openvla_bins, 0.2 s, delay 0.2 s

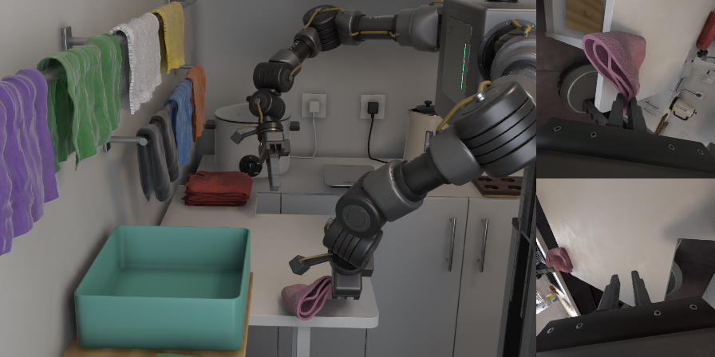R 17 15 1792, 9 95 -29, -16 30 94, 22. L 133 191 1326, 0 47 88, 3 -88 47, 9. Base. Camera 645, 1 -95 -30

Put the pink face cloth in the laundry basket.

128 128 128 128 128 128 50 124 108 124 121 127 128 10 128 128 128
